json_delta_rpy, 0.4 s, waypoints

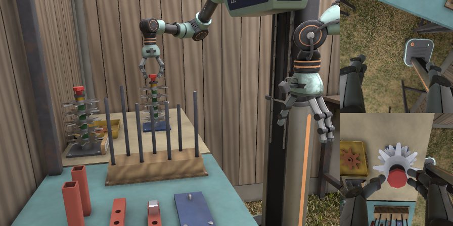R 373 -405 273, 0 -1 -100, -99 17 0, 46, tips 0 -33 146, 12 31 146, -12 31 146. L 203 362 188, 0 0 -100, 0 -100 0, 126, tips 0 75 145, 12 -74 147, -12 -74 147. Base. Camera 755 866 422, -33 -91 -25, -93 36 -5

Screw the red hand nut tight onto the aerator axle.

{"right": {"position": {"x": -0.8, "y": 1.0, "z": 0.2}, "grip": 0.29, "thumb": {"thumb_x": 0.0, "thumb_y": 6.0, "thumb_z": -1.0}, "index": {"index_x": 0.0, "index_y": -4.0, "index_z": 0.0}, "middle": {"middle_x": 0.0, "middle_y": -5.0, "middle_z": 0.0}}, "left": {"position": {"x": 0.0, "y": -0.1, "z": 0.0}}}
